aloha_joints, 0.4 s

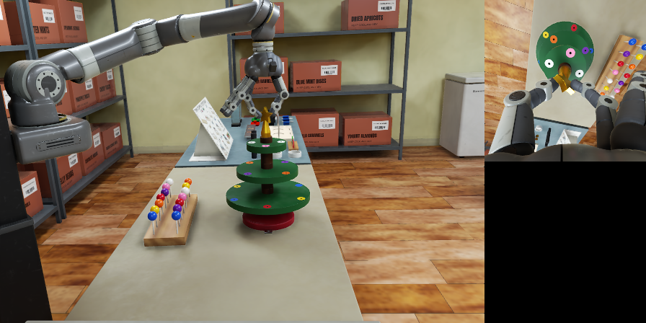R joints -12 74 -93 80 36 117 104, 605 -315 359, 0 0 -100, -85 53 0, 21, tips 0 -24 176, 30 121 161, 0 20 178, -30 121 160. Torso joints 858. Base. Camera -308 -1205 580, 65 71 -28, 73 -68 -4
[-0.207, 1.297, -1.616, 1.399, 0.622, 2.036, 1.810, 0.14, 0.000, -0.024, 0.176, 0.030, 0.121, 0.161, 0.000, 0.020, 0.178, -0.030, 0.121, 0.160, 0.858, 0.000, 0.000, 0.000]

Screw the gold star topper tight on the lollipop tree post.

[-0.194, 1.392, -1.722, 1.394, 0.651, 2.174, 2.258, 0.13, 0.000, -0.023, 0.176, 0.030, 0.123, 0.159, 0.000, 0.019, 0.177, -0.030, 0.122, 0.159, 0.858, 0.000, 0.000, -0.001]
